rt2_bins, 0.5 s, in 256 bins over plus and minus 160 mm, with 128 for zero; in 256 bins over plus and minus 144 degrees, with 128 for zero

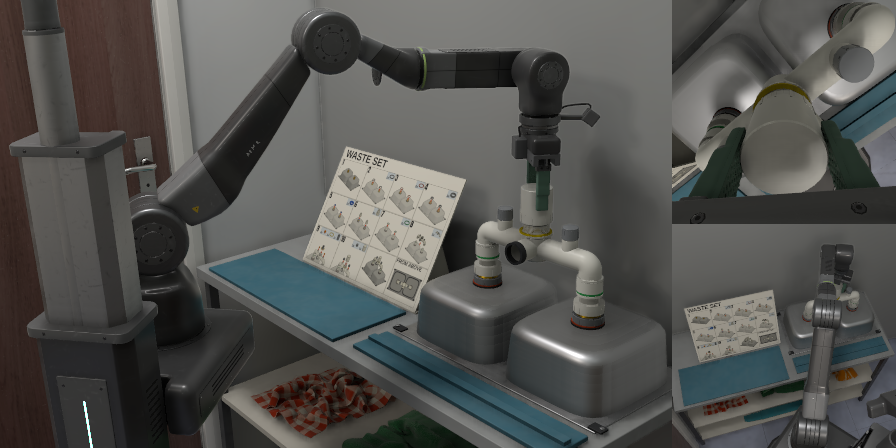R 311 -630 309, 0 0 -100, -97 -26 0, 55. Base. Camera -1185 -648 781, 91 24 -33, 24 -97 -5

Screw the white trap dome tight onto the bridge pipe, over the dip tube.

0 128 128 118 128 128 128 152 128 128 128
